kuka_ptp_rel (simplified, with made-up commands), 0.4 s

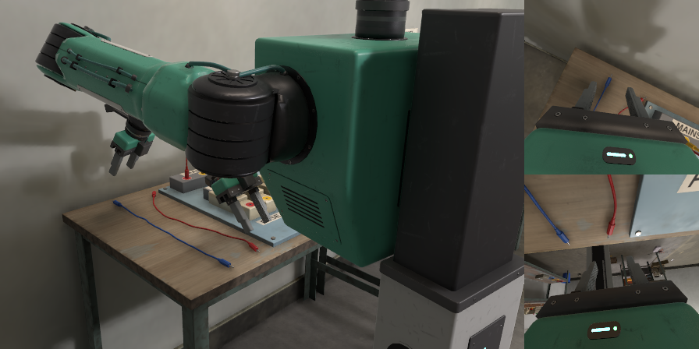R joints 71 17 -93 99 -74 99 -110, 378 -19 67, -60 -16 -79, 26 -97 0, 56. L joints 99 13 -124 69 78 -59 -90, 797 129 106, 45 21 -87, 43 -90 0, 56. Torso joints 610. Base. Camera -450 589 558, 75 -56 -34, -59 -80 2

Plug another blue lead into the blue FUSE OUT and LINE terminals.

R: PTP_REL {A1 -4.63, A2 -5.83, A3 0.14, A4 -8.67, A5 9.62, A6 2.36, A7 2.60}
L: PTP_REL {A1 -3.02, A2 4.82, A3 -0.11, A4 7.11, A5 -18.09, A6 7.93, A7 1.12}
SET_torso({t1 1.2})
